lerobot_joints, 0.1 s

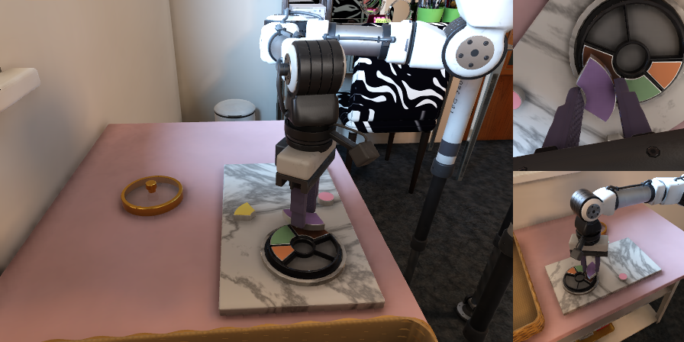R joints 22 89 -84 116 92 -95 -53, 596 257 63, -1 0 -100, 54 84 -1, 32. Torso joints 533. Base. Camera 698 718 413, -5 -86 -51, -100 6 0
{"j1.pos": 22.0, "j2.pos": 89.5, "j3.pos": -84.5, "j4.pos": 115.8, "j5.pos": 92.4, "j6.pos": -95.3, "j7.pos": -53.3, "grip.pos": 29, "t1.pos": 532.6, "forward.pos": 0.0, "left.pos": 0.0, "turn_left.pos": 0.0}

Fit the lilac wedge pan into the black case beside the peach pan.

{"j1.pos": 16.3, "j2.pos": 89.5, "j3.pos": -84.8, "j4.pos": 111.2, "j5.pos": 91.7, "j6.pos": -94.8, "j7.pos": -71.5, "grip.pos": 23, "t1.pos": 534.1, "forward.pos": 0.1, "left.pos": 0.0, "turn_left.pos": 0.0}
